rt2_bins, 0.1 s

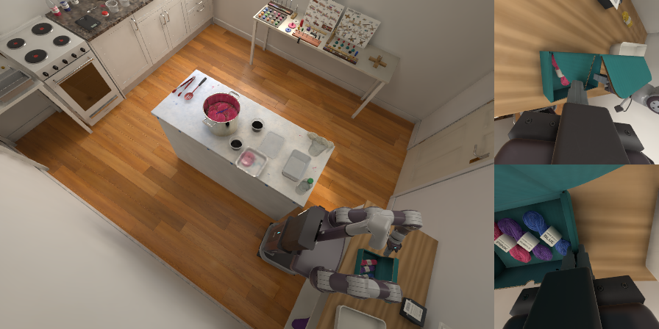R 450 -67 68, 4 0 -100, 7 -100 0, 9. L 472 161 188, 22 -61 -77, -8 -79 61, 0. Base. Camera -472 -309 1635, -11 39 -91, 89 44 8

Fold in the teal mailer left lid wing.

0 128 128 128 128 128 128 255 126 134 128 132 129 129 255 128 128 128
